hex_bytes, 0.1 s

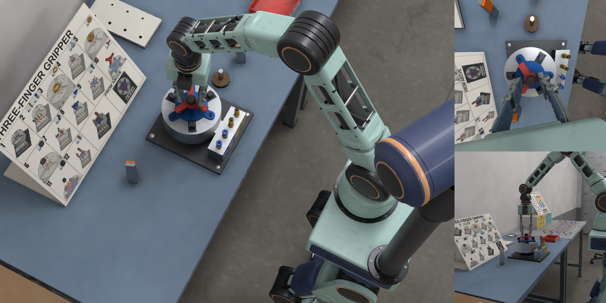R -75 1692 871, 0 100 0, 98 0 -22, 40. Base. Camera 1849, 1 92 39, 100 -1 0

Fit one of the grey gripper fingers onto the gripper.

7FC7FF7A3800800800B62800800800
